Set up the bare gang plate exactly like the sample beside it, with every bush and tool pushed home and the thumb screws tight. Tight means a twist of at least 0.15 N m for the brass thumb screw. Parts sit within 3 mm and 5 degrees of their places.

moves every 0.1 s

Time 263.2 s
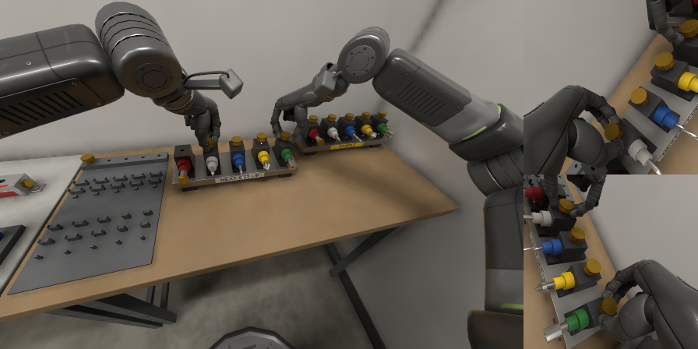C546 R520565348500600500426500567018t514530624i524563625m506563625r490541561l479540555e603539295 L472565336499600499477499403018t515470624i524436625m507436624r491460561l479461555e402532269 E485531

R499498499500551500500t504516496m500495498l500500498 L499498499500552499500l500499498
R498498499501551499500t504513497i499496499r500501497l500501498 L499498499501551499500r500499497l500499498
R498498499501551499500t504512497m500496499l500501498e470480513 L499498499501551499500t501485495m500506498l500499498
R498498499500553499500r500501498 L499498499500553499500t501486496i498509498m500505498l500499498
R499498499500542499500t502506498i500498499m500498499r500500499 L500498499500542499500t500493498i499505499m500503499l500500499
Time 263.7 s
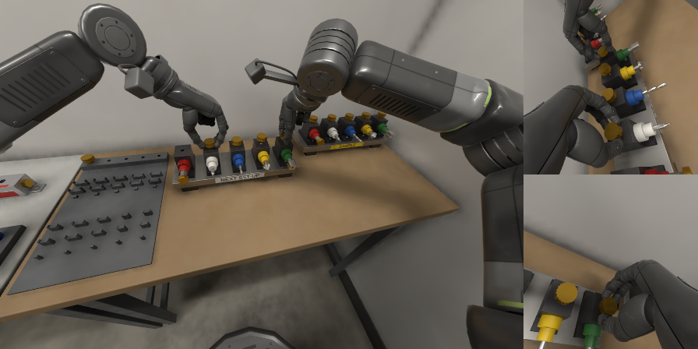C546 R520565348499600499512501599019t514530624i524564625m506563625r490542557l478541552e592529300 L472565336499600500407499464018t515469624i524436625m506437624r491459557l479459552e405544273 E485531

R499498500501520499500t499500500i500499500m500499500r500500501l500499501 L500498499500520499500t499500500i500501500m500501500r500501501l500500501
R499498499500493499500t500499500i500501500m500501500 L500498498500493500500t500501500i500499500m500499500
R500498499500468499500t500499500i500502500m500502500e522508492 L499498498500468501500t500501500i500498500m500498500e480492487
R500498499500453500500t501499500i500503500m500502500 L499499499500453501500t500501500i500497500m500497500
R500498499500450500500t500498500i500504500m500502500 L500499499501449500500t500502500i500497500m500497500
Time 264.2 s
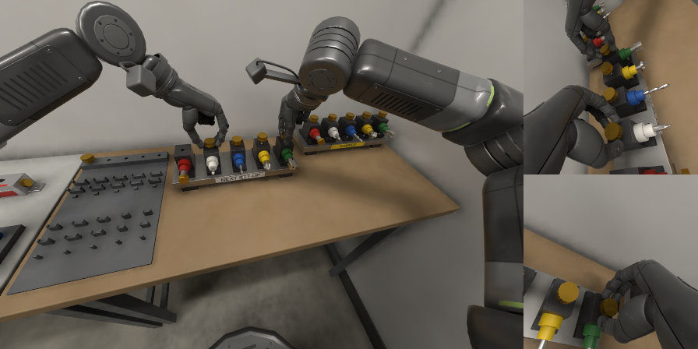C547 R520564348500600500489500599023t514527625i524565625m506566625r490542558l478540553e597531298 L473565336499600500418499443023t514472624i524434626m506434625r491460558l478459553e402541270 E485531

R501499499500449500500i500502500m500502500e522519491 L500499499501449500500
R501499500500449500500 L500499499500450499500t500502500m500499500r500500502l500500501
R500499500501449500500t500498500r500500502l500500503 L500499499500450499500t501502500e514474502
R500500500500449501500t501499500i500501500m500501500 L500499499500449500500m500499500r499499504l500500502
R500499499500449501500t501503500i500500501m500499501r500499508l501499506 L500498499500449500500t501498500i499503500m501501501r499500506l501502506
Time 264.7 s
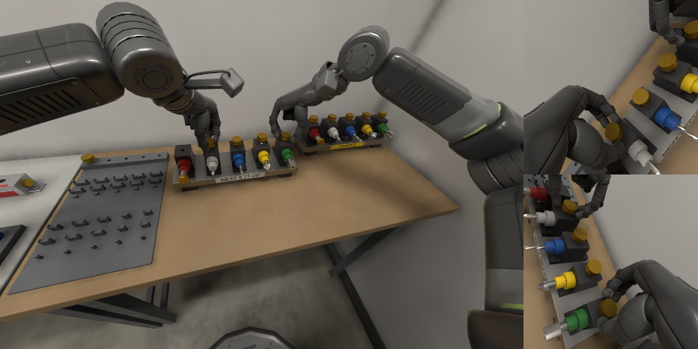C546 R520565348501600500418501557027t514525625i524567625m506568625r490542559l478540554e602540296 L472565336500600500488500401027t514474624i524432626m506432625r491460560l478459554e405528269 E485531

R500499499500448500500t501505500i500497501m500496501l501499505e477509516 L500499499500448500500t500495500i499505500m501504501
R499499499500447500500i500496500m500495500r500499505 L499499499500447501500
R498498499500463501500t500504499i500498499m500498499 L499498498500463501500t500494499i500504499m500503499l500500501e535489511
R499499499500487500500t501509498i499497499m500497498r500500498l500500498 L500499498t502485496i499506498m499505497r500500497l500499498
R499499498500516499500t501513496i499496499m500496498r500500497l501500497 L499499498499515500500t503482494i499507497m499506496l501500497
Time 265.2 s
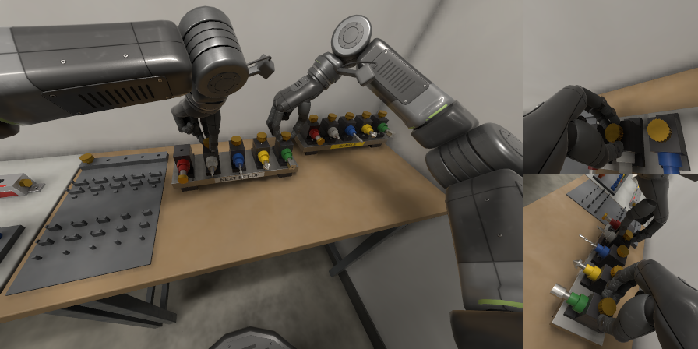C547 R520565348499600499402499481021t515529624i524565625m506564625r490540566l478539559e591543303 L472564336500600501563501423020t513472624i524437625m506436625r490460565l479461559e421522274 E485531

R499498498500540499500t501516495i499494498m500494497e527494484 L499499499499540500500t504484495i499506498m500504498l501500497
R499498498501551500500t502518494i499493498m500494497r500500497l501501497 L499498499500551500500t503483495i499509497m500505498r500500497l501500498
R499498498501551500500i499492498m500493498r500500497 L499498499500552499500t503481494i499511497m500506498l500500498
R499498499500551500500t503518495l501500498 L500498499500552499500t502480494i499512497m500507498r500500497l500500498e470521489
R498498499500551500500m499492498r500500497l500500498 L500498498500551499500r500500497l500500498
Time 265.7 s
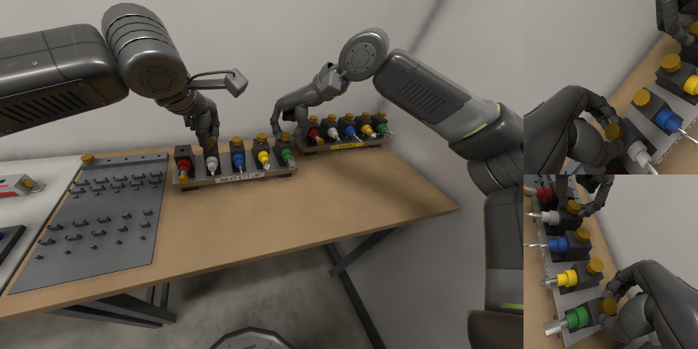C546 R520565348500600499421501561018t514530624i524564625m507563625r490540561l479540555e603539295 L472565336499600500483499401018t514470624i524436625m506438624r490460561l479461555e403530269 E485531

R498498499501551500500t504517495i499493498m499493497l500500498 L500498498500551499500t502483495i498510497m500505498l500499498
R499498499501550500500t504515496i499495499m500495498r500501497l500500498e484481506 L500499499500551499500t501487496i498508497m500504498r500499497l500499498
R499498499500551500500t503511497i499497499m500497499l500501498 L499499499500550499500t501491497i498506498m500502499l500499498
R498498499500552499500t503509498m500498499r500501498 L499498499501551500500t501492498i499505499m500501500
R498498499501548499500t502506498i500498499m500498499e462481514 L500498498501548500500t501494499i500504499
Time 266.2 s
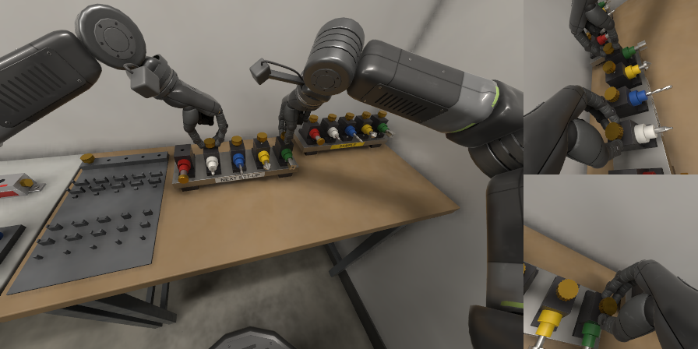C547 R520565348499600499504501600019t514530624i523564625m506564625r490541558l479541552e594529299 L472565336500600500410500456019t514470624i523436625m506437624r490459557l478460552e404542272 E485531

R499498499501529499500t501502500i500499500m500499500r500500501l500499501 L500498498500529499500t500498500i500502500m500501500r500500501l500500501
R499498499500505499500t501500500i500501500m501500500l500499501 L500499498500505500500t500501500i500500499m500500499
R500498499500478499500t501499500m500501500 L499499498500477501500i500499500m500499500
R500498499500458499500t501499500i500502500m500502500 L499499498500458501500t500501500i500498500m500498500e477488484
R500498499500451500500t500498499i500503500m500502499 L499498498501451500500t500502500i500497500m500497500
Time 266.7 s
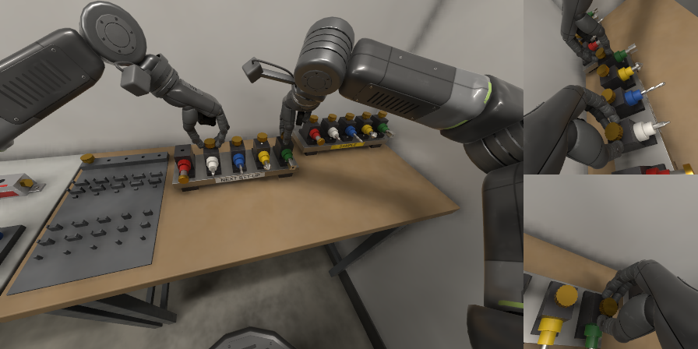C547 R520565348500600500496500600023t515528625i523565625m506566625r490541558l478540553e596529298 L473565336500600500414499450022t514472624i524434625m506435625r490459558l478460553e403541271 E485531

R500499499500451500500t500497499i500503500m500503499 L499499499501451500500t500503500i500497500
R500499500500451500500t500498500m500502500e519517492 L500499499500451500500m500498500
R500499500500450501500t500498500r500499501l501500502 L500499499500450500500m500499500r500500501l500500501
R501499500500450501500r500500503l501499504 L500498499501449500500t501501500r500501503l501502503
R500500500500450500500r500500504e490520511 L500499500500450500500r500502503l501502503e528477510
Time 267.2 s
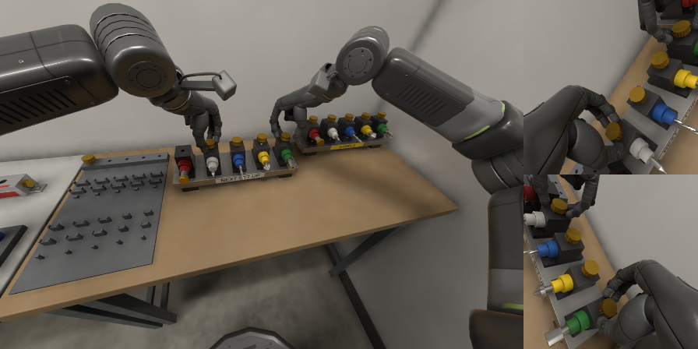C546 R520565348500600499418501557028t515525624i523568625m506568625r491540560l479539554e603539296 L472565336500600500488500401028t514475624i524431625m506432625r490460559l478460554e404529269 E485531

R499499500500448500500t500504500i500497500m500497500r499500506l500500505 L500499500500448500500t501495500i500505500m500503501r500500507l501501506
R499499499500447500500i500496500m500496500 L499499499500447500500t501495500
R499498498500453501500m500496500 L500498498500453500500m500504501e540488513
R499498498500474501500t500501500i500501500m501500500r500500501 L500498498500474501500t501494498i499502499m500501499r500499500l500499500
Rt501512497i500496499m500496498r500500499l500500499 L499499498500492501500t502486496i499505498m500504497r500500497l500500498
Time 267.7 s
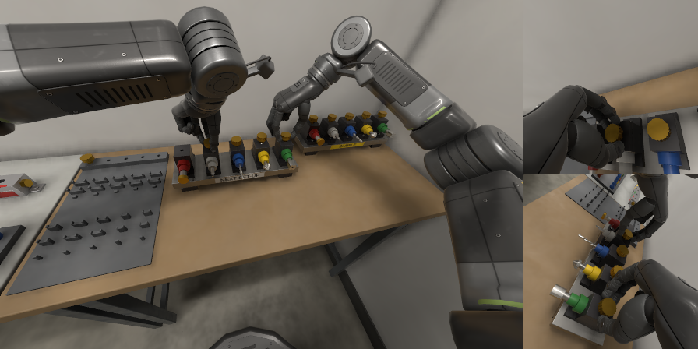C547 R520565348499600499402499480023t515527624i523565625m506565625r490540566l479539559e591544303 L472565336500600500563501423021t514473625i524436625m506436625r490460566l479461560e421521274 E485531

Rt503523492i499490497m499491496r500500497l500500497 L499499498t502485495m500504497l501500497
Rt504530488i498486495m499487494l501500497 Lt503482494i499507497m500506497r500500497l501500497
R499499498501508499500t504528489i498488496m499489495r500500497 L499498499500509500500t503476491i498511496m500508496r500500497
R499498499501530499500i498487496m500488496r500500497l501501498 L499499500500530500500t503475491i498512496m500509496r500500497l500500498
R498498499500547500500t503526490i498488496m500489496l501501498 L499498499499547499500t503473490i498514496m499511496r500500497l500500498
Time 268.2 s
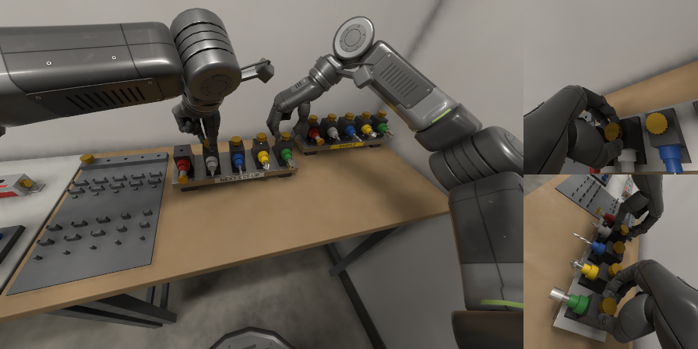C547 R520565348501600500400501499017t515531623i523563625m506563624r490540562l479540556e595544301 L472565336499600500548500412018t515470623i523436624m506437623r490460561l479461556e416522272 E485531

R498498499500551500500t502523492i498489497m500490497r500500497l500500498e526492483 L499498499500551499500r500500497l500500498e463517487
R499499499500551500500t502521493i499491497m500492497r500501497l500500498 L499499499500552500500t503476491m499510497l500499498
R499499499501551500500t502518494i499492498m500494498l500500498 L499498499500551500500t502478492i498512496m500508497r500499497l500499498
R499499499501550500500t502514496i499494498m500495498r500501497l500501498 L499499499500550499500t501483495i498509498m501506498l500499498
R499499499500550500500t501512497i499496499m500496499r500501498l500501498e489482503 L499499499500550499500t500486496i499507498m501505498l500499498e490524500
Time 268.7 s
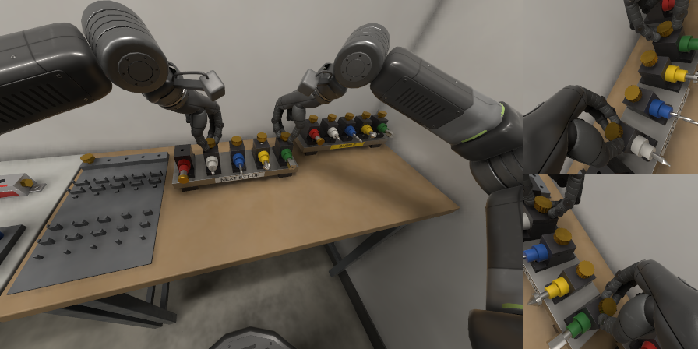C546 R520565348500600500441500581018t515530624i524563625m506563624r490541558l478540553e603538296 L472565336499600500457499410017t517469624i524436625m505438624r490459557l479460552e401533268 E485531

R499499499500549500500t501511497m500496499 L499498499500549499500t497490497m501503499r499499499
R499499499500551500500r500501499l500501499 L500498499500551499500t494494498i500505499m501501500l500499499e514528515
R499499499500554499500t505511497i499497499 L501499498500554499500i499506498
R499498499500542499500t504505499i500498499m500498499 L501499498501542499500t497496499i499503499
Rt501499500i500501500m500500499l500499500 L499499499501519500500t503499500i500499500m499501499r501500500l500501500
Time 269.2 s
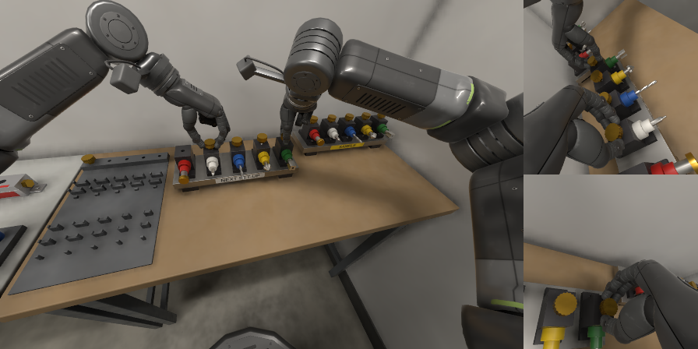C546 R520565348499600500525500597019t510530623i523563625m507565625r490542556l478542551e590529301 L473565337501600500403501477019t516470624i524436625m506436625r490458556l478458551e408544274 E485531

R501498499500491499500t501498500m500500499r500499500 L499499498500491501500t503499500i500498500m499500499
R500499499500466499500t501498500i500502500m500501500 L500499498500465501500t502500499i500498500m499499499
R500499498500452499500t501498500i500503500m500502500e531513487 L500499498500452500500t501501500i500497500m500499500
R501499498500449500500t500498500m500503500 L500499498500449500500t501502500i500496500m500498500
R501498499501460500500t504499501i500498501m499500500r500499510l501498508 L500499499501460500500t496502501i500505500m501498501r499501510l501502509
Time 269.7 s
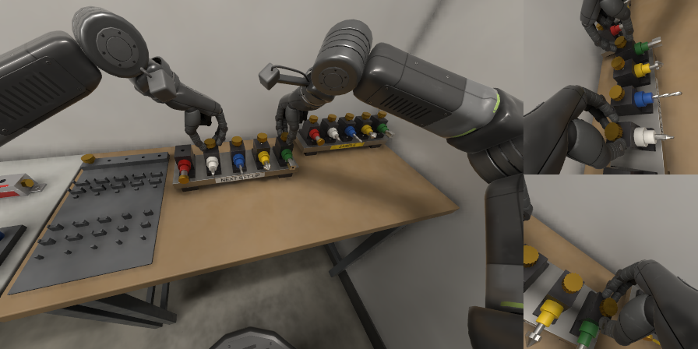C546 R520565348500600499468501595025t511526624i524566625m507567625r490541556l478541551e600534297 L472565336499600500432499427024t519472624i524432625m505434624r491458556l478459551e401540269 E485531

R500499500501481501500i500497501m500500501 L500499500501481499500i500505500
R499499500500500501500m500501501l501499507 L499499499500501499500m501499501l501501507
R499499499499515500500t501509498i500497499m500496499r500500502 L498499499500514500500t499491498i499503499m500503499r500500502
R499499498500522499500t502526492i498489496m499488495r500500498l500501499 L498499499500521500500t502474491i498511496m500512495r500500498l500499498
R499498498500524500500t504538484i497482493m499482492r500500497l501500497 L499499498500524500500t505461482i497518493m499518492r500500497l501500497e504506504
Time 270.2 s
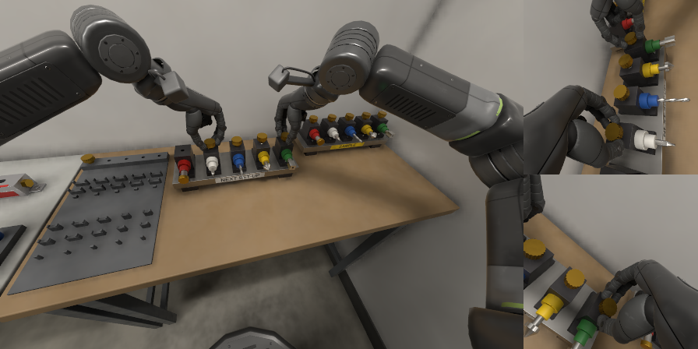C546 R520565348500600500470500595019t514529624i524563625m506564625r490540565l479539559e600535297 L472565336500600500431500428019t516470624i523436625m506436624r490460566l479461559e400541269 E485531

R500498500500525500500t505530488i498485494m499487494r500500497 L500498499500524500500t503470487i498517494m499513495r500500497l501500497
R500498500500525500500t506528489i498485495r500500497l501501497e482488507 L501498499500524500500t500472488m499511496r500500497l501499497
R500498500501520500500t508530488m500486495r500500497l501500497 L501498498500519499500t498470487i498519493m500511496r500500497l501500497
Ri497486495r500500497 L501498498500509499500t498469486i497519493m501512495
Rt511528489i497488495m500487495r500500497l500500498 L501498498500503500500t497472488i497517494m501510496r500500497l500500498
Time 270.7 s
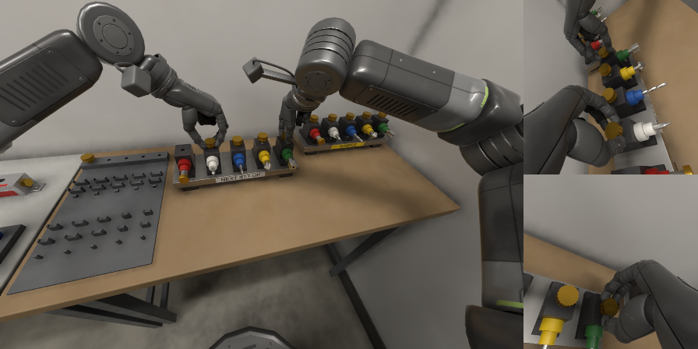C547 R520565348499600501505500600016t509531623i524560625m506563625r490540561l480539554e594530299 L473565336501600500410501456016t520468624i524436625m505438624r490460561l480461555e404543272 E485531

Rt512524491i497491496m499490495r500501497l500500498 Lt496475490i498515495m501509496l500500498
Rt512520493i498493497m499492496 Lt495477491i498514495m500508497r500499497
Rt506510498i499496499m500496499r500500499 Lt497488496i499507498m500504498r500500499
Rt499500500i500499500m501500500r500499502l500500501 L501498498500499500500t501500500i499500500m500501500r500500501l500500501
R500498499499489500500t498499500i501500500m501501500 L501498498500492500500t500501500i500499500m500499500
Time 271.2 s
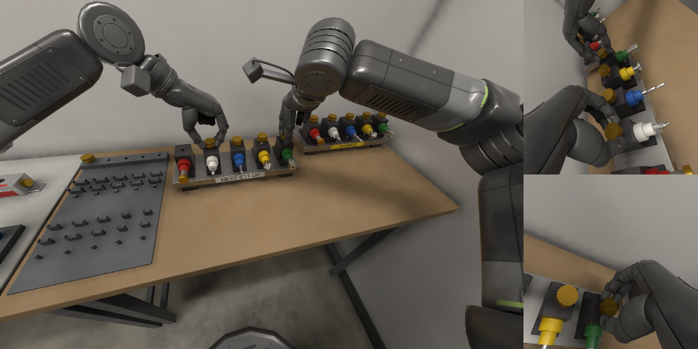C547 R520565348499600501505499600019t511529624i524562625m506564625r491540558l479539553e594530299 L473565336501600500410501456018t519469624i524436625m505437624r490460558l479461553e404543272 E485531

R500499499499468499500t498499500i500501500m500502500 L500499499500479501500t500501500i500498500m500499500r500500502
R500499499500454500500t499499499i500502500m500502500 L500499499500469501500t500501500i500497500m500498500r500500501
R501498499500450500500t499499499i500502500m500502500e521518491 L500499499500465500500t500501500i500497500m500498500
R501498499501461501500t502496500i500505500m500503500r500500502l500500502 L499499499501473499500t500502499i500497500m500497499
R500499500501481501500t504497500i499504500l500500504 L499499499501487499500i500499500m500498500
